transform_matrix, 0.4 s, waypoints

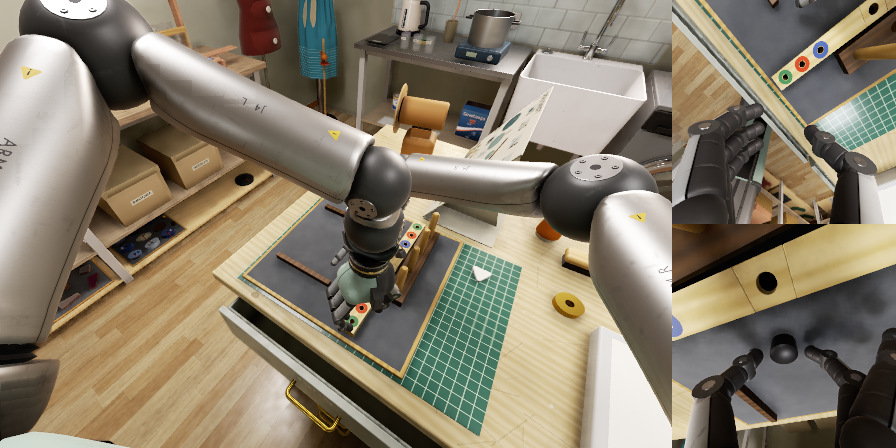R 645 -2 40, 13 16 -98, -75 66 1, 48, tips 0 -34 145, 23 103 129, 0 32 147, -23 103 129. L 398 1 173, 0 0 -100, 38 -93 0, 46, tips 0 33 145, 23 -31 147, 0 -31 146, -23 -31 146. Base. Head 8 46. Camera 137 12 673, 68 10 -72, 14 -99 0
right matrix: -0.646 -0.752 0.130 0.645 -0.735 0.659 0.157 -0.002 -0.204 0.006 -0.979 0.040; gripper: 0.048; thumb: 0.000 -0.034 0.145; index: 0.023 0.103 0.129; middle: 0.000 0.032 0.147; ring: -0.023 0.103 0.129
left matrix: 0.926 0.376 -0.005 0.398 0.376 -0.926 0.000 0.001 -0.004 -0.002 -1.000 0.173; gripper: 0.046; thumb: 0.000 0.033 0.145; index: 0.023 -0.031 0.147; middle: 0.000 -0.031 0.146; ring: -0.023 -0.031 0.146
base: 0.000 0.000 0.000
head: 0.144 0.803

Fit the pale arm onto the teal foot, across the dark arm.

right matrix: -0.647 -0.751 0.131 0.645 -0.735 0.660 0.157 -0.002 -0.204 0.005 -0.979 0.040; gripper: 0.040; thumb: 0.000 -0.029 0.145; index: 0.023 0.103 0.128; middle: 0.000 0.027 0.147; ring: -0.023 0.103 0.128
left matrix: 0.926 0.376 -0.005 0.397 0.376 -0.926 0.001 0.001 -0.004 -0.003 -1.000 0.173; index: 0.023 -0.032 0.146; ring: -0.023 -0.032 0.146
